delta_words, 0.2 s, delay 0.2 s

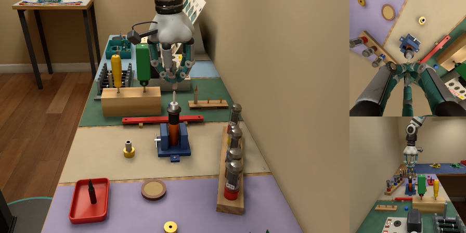R 5 283 627, 9 100 1, 22 -3 97, 7, tips 0 -12 146, 11 -4 147, 7 9 147, -7 9 147, -11 -4 146. Base. Camera 506, 1 54 84, 100 -2 0

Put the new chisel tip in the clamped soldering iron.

R down 20 away 2 close 7t500511494i484507489m490487490r509486490l515504491 B500500500
